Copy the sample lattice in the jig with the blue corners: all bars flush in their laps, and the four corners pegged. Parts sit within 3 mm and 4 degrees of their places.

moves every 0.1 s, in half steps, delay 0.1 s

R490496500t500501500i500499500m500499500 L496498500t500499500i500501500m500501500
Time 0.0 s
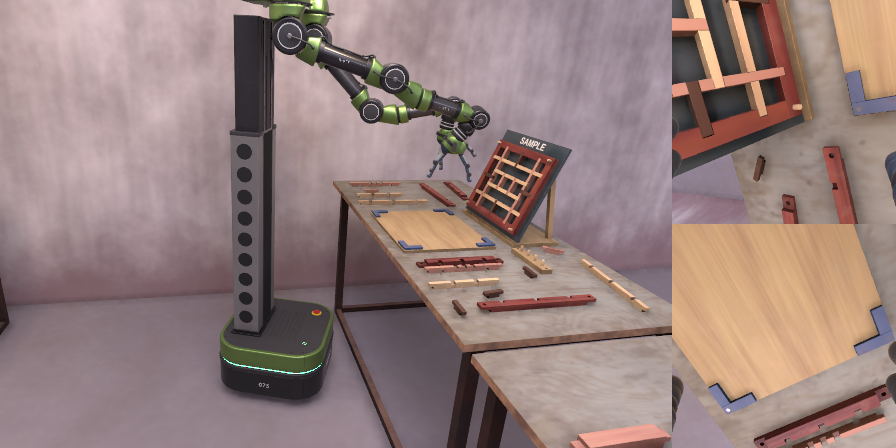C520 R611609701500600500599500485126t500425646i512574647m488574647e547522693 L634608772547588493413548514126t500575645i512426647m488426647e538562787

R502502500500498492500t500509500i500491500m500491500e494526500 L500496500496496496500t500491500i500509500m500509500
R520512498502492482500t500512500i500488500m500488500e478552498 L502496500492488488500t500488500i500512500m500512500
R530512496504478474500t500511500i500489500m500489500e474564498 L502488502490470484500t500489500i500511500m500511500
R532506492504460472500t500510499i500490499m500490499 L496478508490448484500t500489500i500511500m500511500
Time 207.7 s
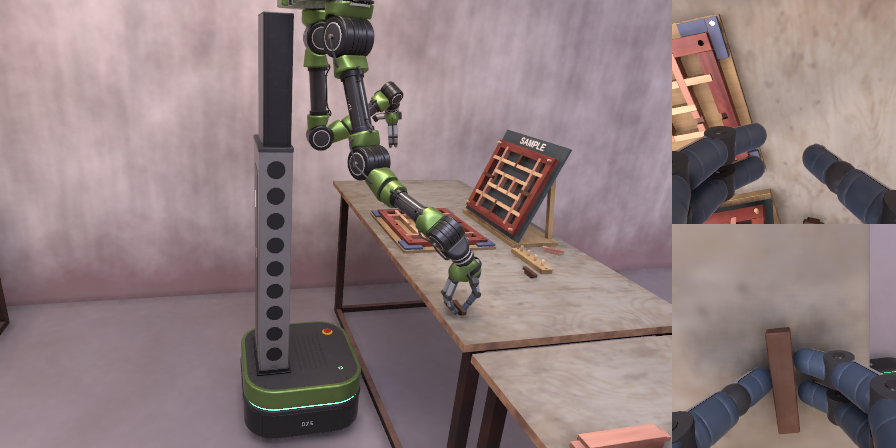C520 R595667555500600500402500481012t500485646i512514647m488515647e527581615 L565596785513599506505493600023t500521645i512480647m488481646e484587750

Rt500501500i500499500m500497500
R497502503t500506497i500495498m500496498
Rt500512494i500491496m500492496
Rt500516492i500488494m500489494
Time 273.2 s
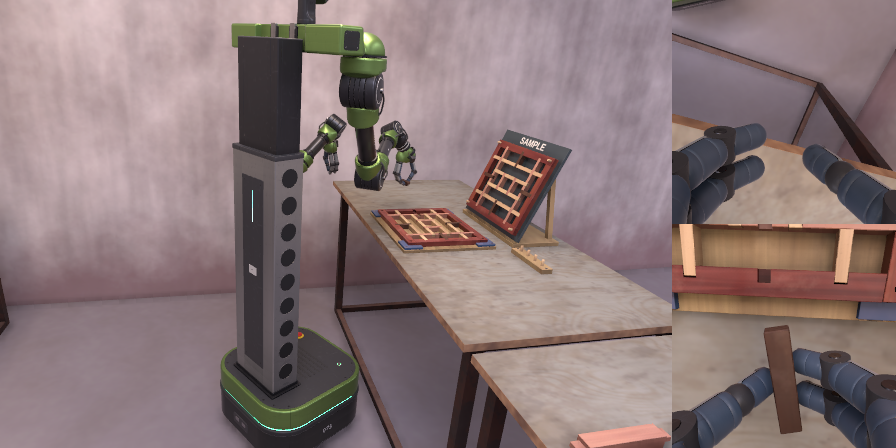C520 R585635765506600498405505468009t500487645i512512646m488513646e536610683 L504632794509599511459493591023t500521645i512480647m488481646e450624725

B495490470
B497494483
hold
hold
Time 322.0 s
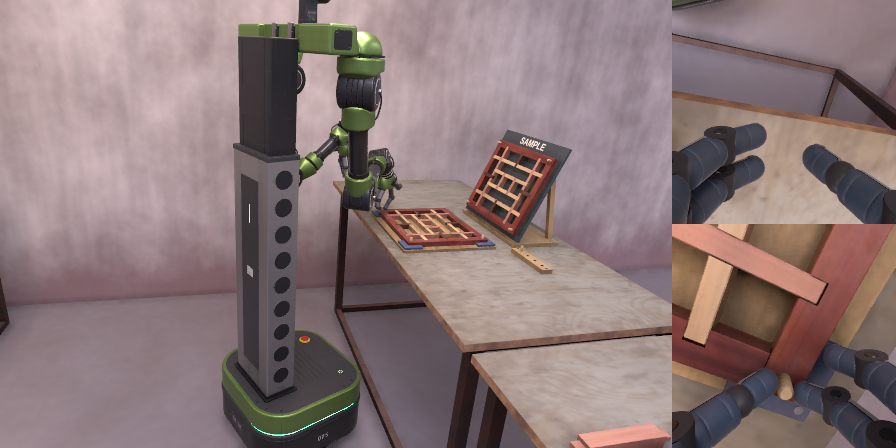C520 R557660751494600500427496432020t500486643i512534647m488513645e524620657 L514633787510599511466493594023t500521645i512480647m488481646e454624723

Rt500491502m500504500
Rt500491503m500505501
Rt500491502
Rt500491502
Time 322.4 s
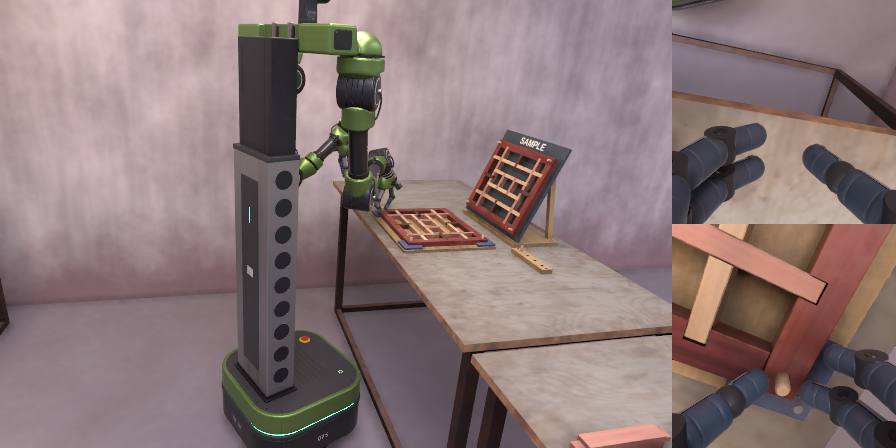C520 R557659751494600500427496432028t500480645i512534647m488518646e524620657 L514632787510599511466493594023t500521645i512480647m488481646e454624723

Rt500491502
Rt500494502
Rt500497502
Rt500500502
R500498497t500502501
R500490497t500504500
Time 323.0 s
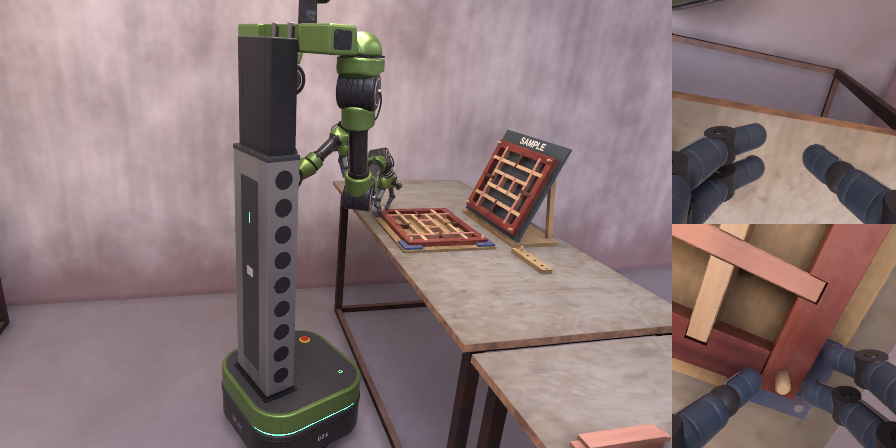C520 R557659751495600501427497432031t500478646i512534647m488518646e524620657 L514633787510599511466493594023t500521645i512480647m488481646e454624723

R499478496t500505499
R500462497t500503498
R507454490500502500500t500500499m500501500
R521454482500506500500t500498500
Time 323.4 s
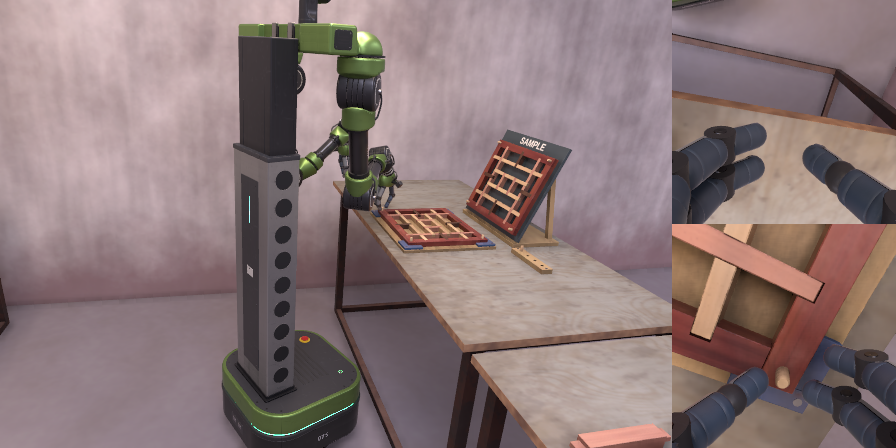C520 R557655751494600500427496432027t500482645i512534647m488519646e524620658 L514633787510599511466493594023t500521645i512480647m488481646e454624723

R547466462500514500500
R580480439500522500500
R609490417500530500500t500499500
R629496403500536500500
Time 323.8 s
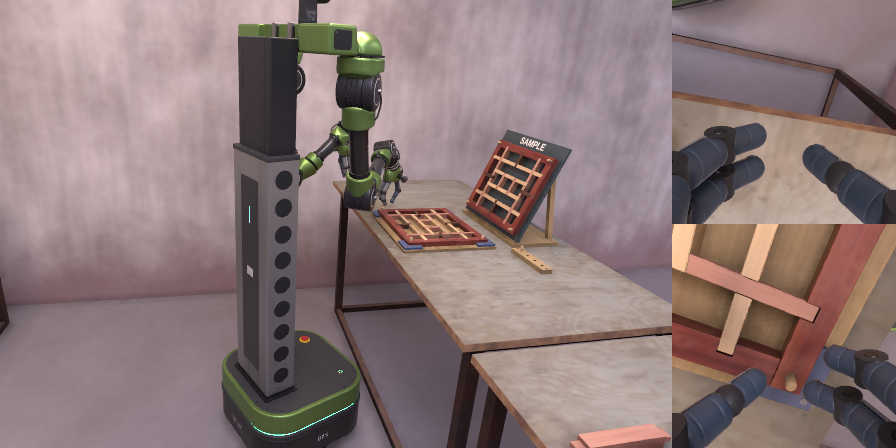C520 R566650744494600501422496438029t500480646i512534647m488519646e526620655 L514633787510599510466494594023t500521645i512480647m488481646e454624723

R637498397500540500500
R640500395499542499500
R642500393499542499500
R642498393499542499500
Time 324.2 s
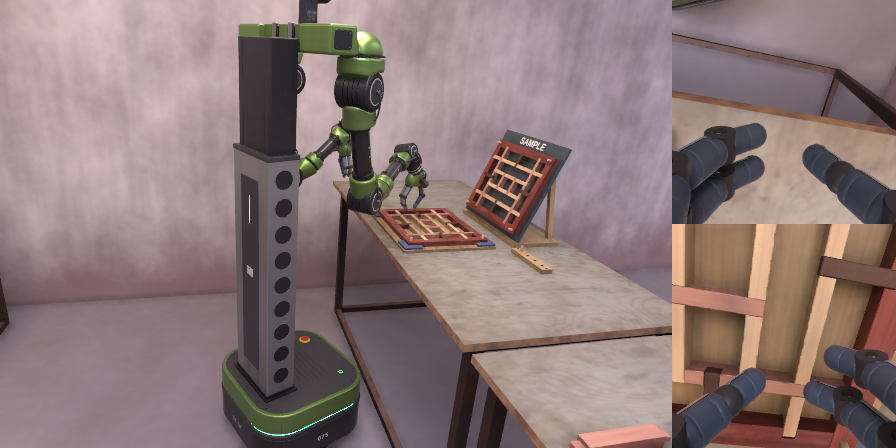C520 R589650727494600502409496458030t500479646i512534647m488519646e531621651 L514632787510599511466494594023t500521645i512480647m488481646e454624723

R643498392499542499500
R643498392499542499500
R642500393497540500500
R642498393499538499500
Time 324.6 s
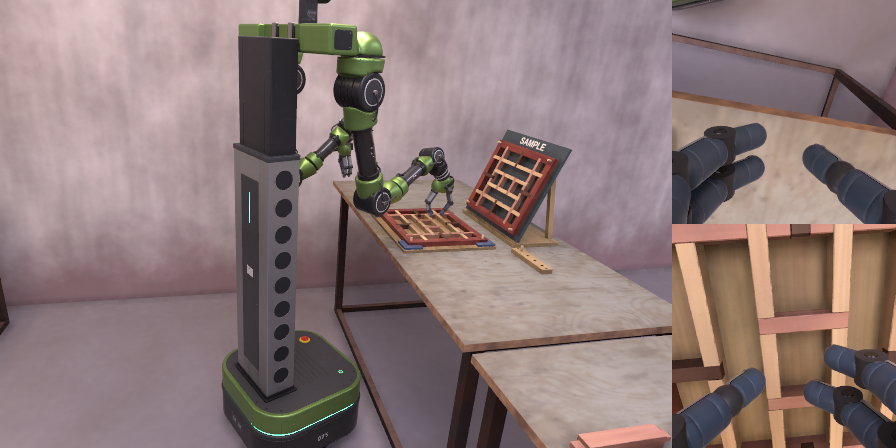C520 R614650710494600503402495481030t500479646i512534647m488519646e539619650 L514632787510599511466493594023t500521645i512480647m488481646e454624723

R642498393499536499500
R642498393499536499500
R643498395499534499500
R643498395499532499500
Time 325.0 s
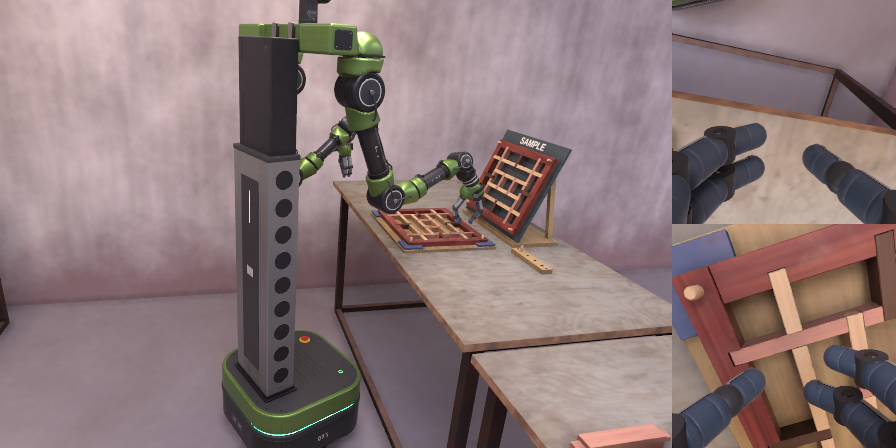C520 R638650692495600504400495502030t500479646i512534647m488519646e552615650 L514632787510599511466493594023t500521645i512480647m488481646e454624723

R642498393499530499500
R642498393499528499500
R633496402499524499500
R617496414499520499500
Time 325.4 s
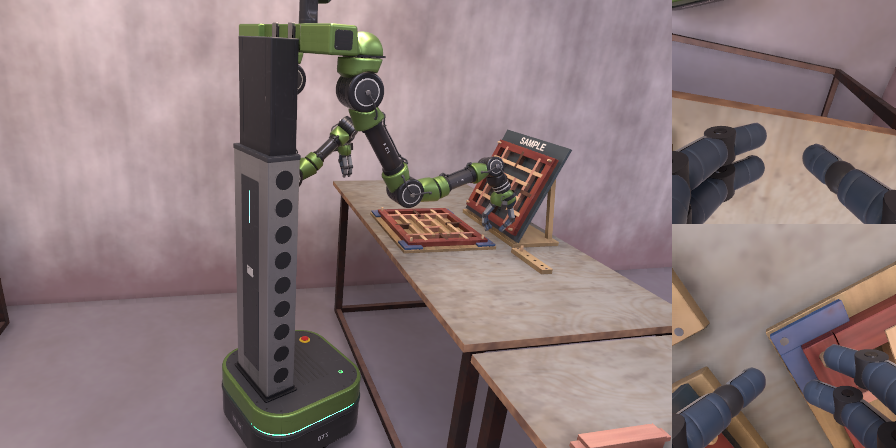C520 R662650674495600504402494520030t500479646i512534647m488519646e569607648 L514632787510599511466493594023t500521645i512480647m488481646e454624723

R589496433499516499500
R557496456
R530496476
R511496492499502496500
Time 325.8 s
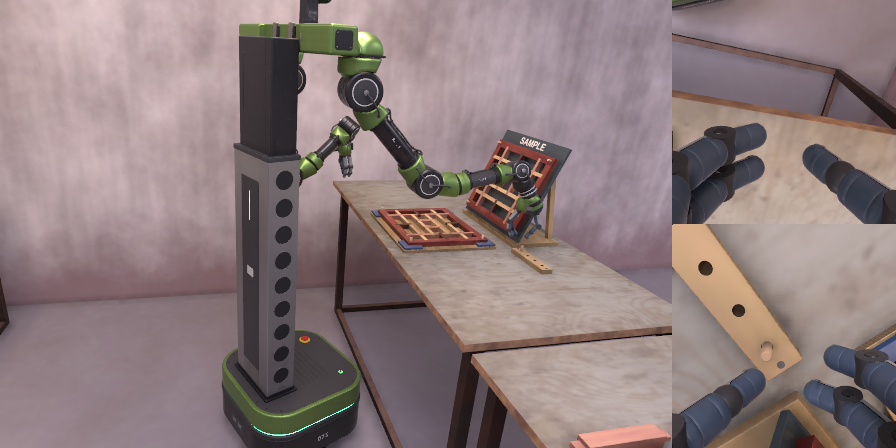C520 R677650663495600504404494528030t500479646i512534647m488519646e579599646 L514632787510599511466493594023t500521645i512480647m488481646e454624723

hold
R499498501
R499498501500500500500
hold
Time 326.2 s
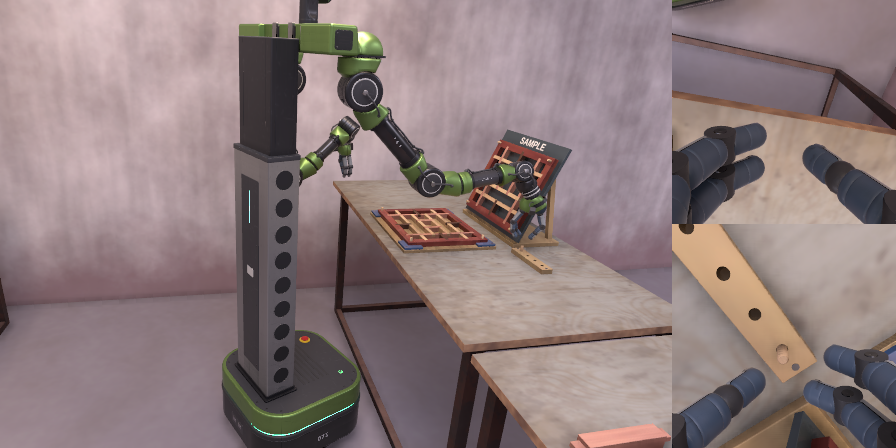C520 R678650663496600504404495529030t500479646i512534647m488519646e579599646 L514632787510599511466493594023t500521645i512480647m488481646e454624723

R497498500
hold
hold
R496496501
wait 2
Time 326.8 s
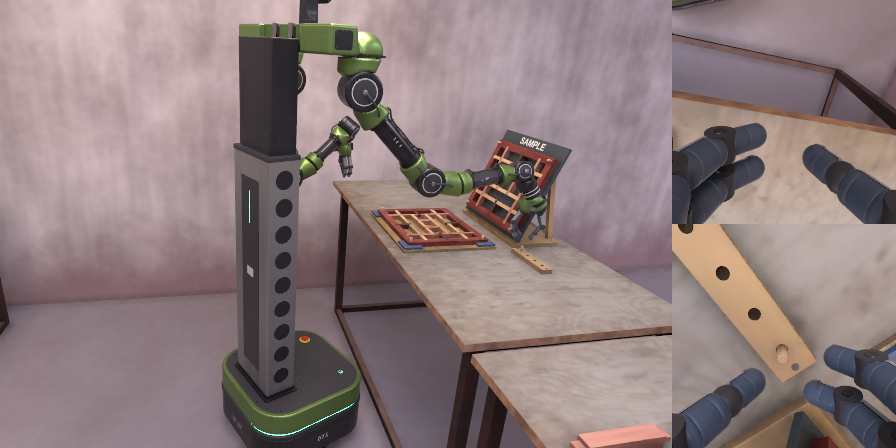C520 R677650663496600504404495528030t500479646i512534647m488519646e579599646 L514632787510599511466493594023t500521645i512480647m488481646e454624723

hold
R497508500
R496520499
R494534500
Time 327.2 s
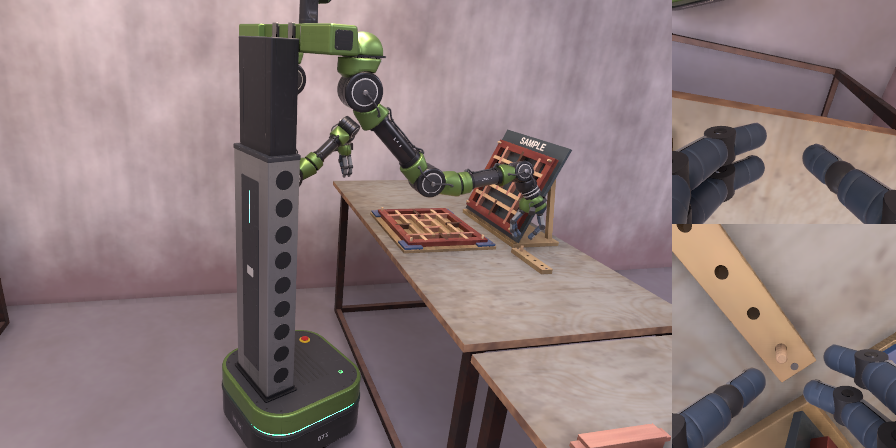C520 R677651663496600504404495528030t500479646i512534647m488519646e578600646 L514632787510599511466493594023t500521645i512480647m488481646e454624723

R497540500
R497542500
R497540500
R497532500
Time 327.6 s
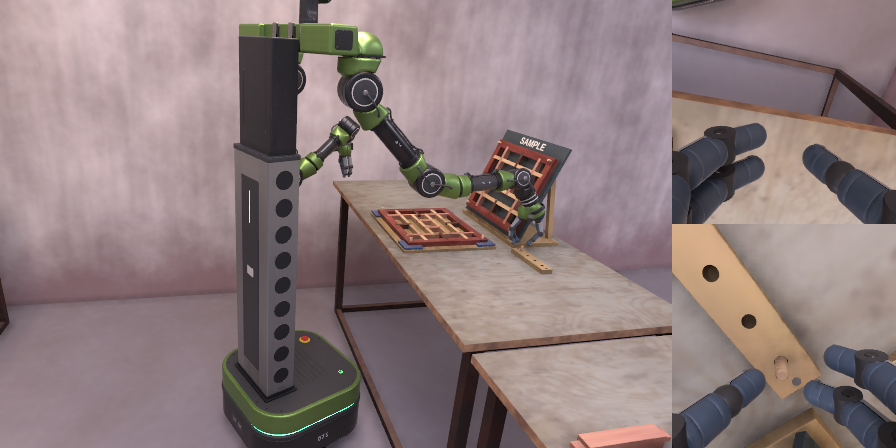C520 R677658663496600504404495528030t500479646i512534647m488519646e578600646 L514632787510599511466493594023t500521645i512480647m488481646e454624723

R497522500
R497512500
hold
hold
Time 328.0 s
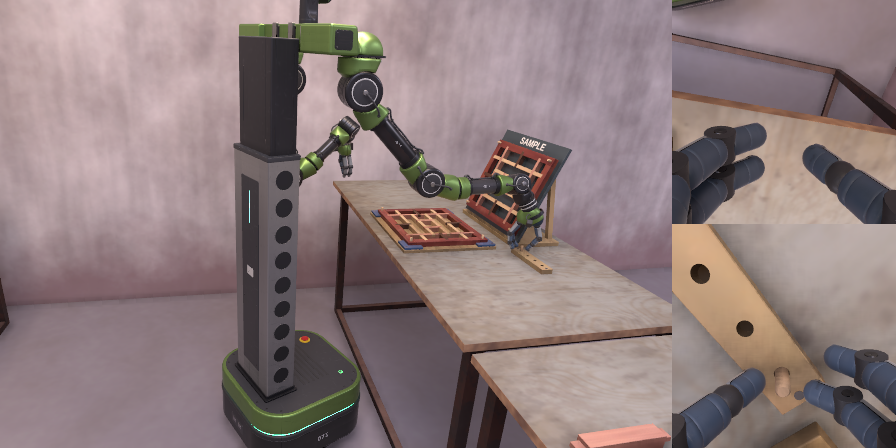C520 R677662663496600504404495528030t500479646i512534647m488519646e578600646 L514632787510599511466493594023t500521645i512480647m488481646e454624723

hold
Rt500503501m500497501
hold
Rt500504501m500497500
Rt500505500m500495499
Rt500506499m500495499
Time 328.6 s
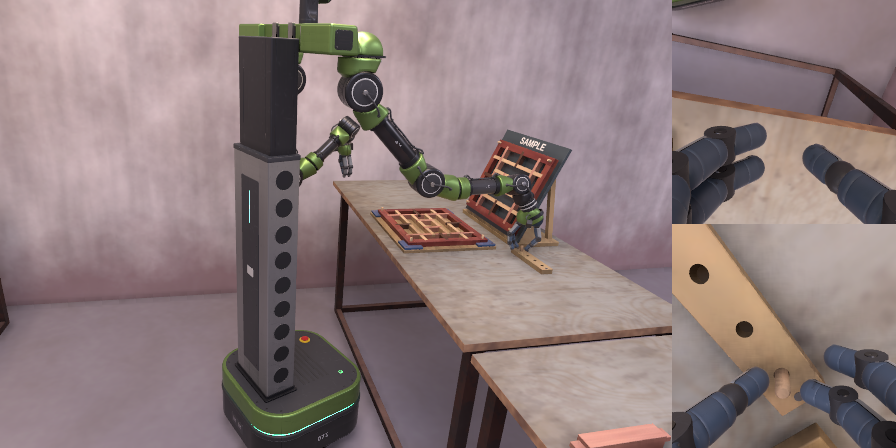C520 R677662663496600504404495528025t500483647i512534647m488517647e578600646 L514632787510599511466493594023t500521645i512480647m488481646e454624723

Rt500506499m500495499
Rm500495499
Rm500495499
hold
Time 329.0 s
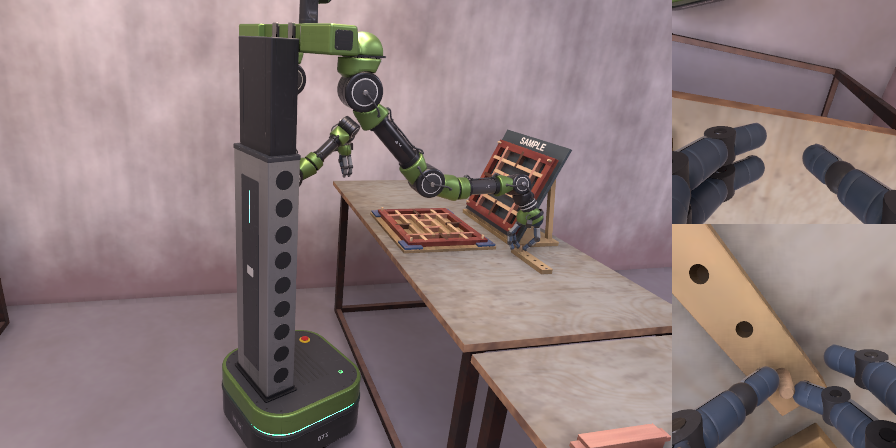C520 R677662663496600504404495528017t500489646i512534647m488511646e578600646 L514632787510599511466493594023t500521645i512480647m488481646e454624723

Rt500501499m500496499
Rt500502499m500495499
Rt500503498
Rt500504498m500495498
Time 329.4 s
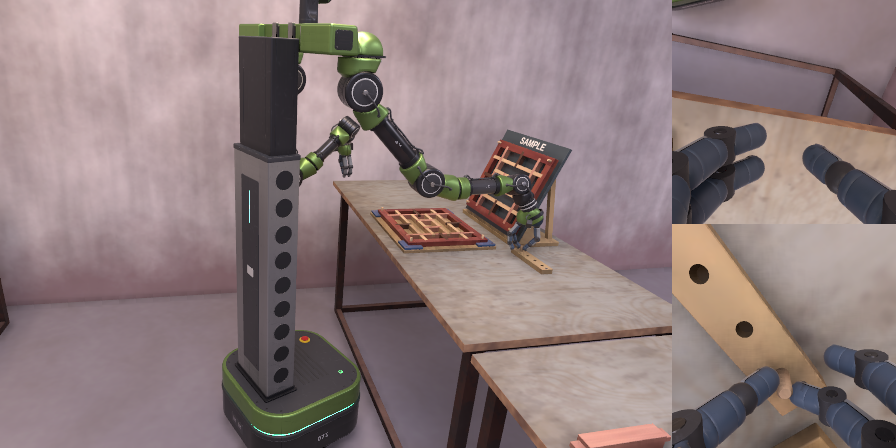C520 R677662663496600504404495528016t500488646i512534647m488509646e578600646 L514632787510599511466493594023t500521645i512480647m488481646e454624723

Rm500494497
R497496500t500504499
R497492500
R497486500
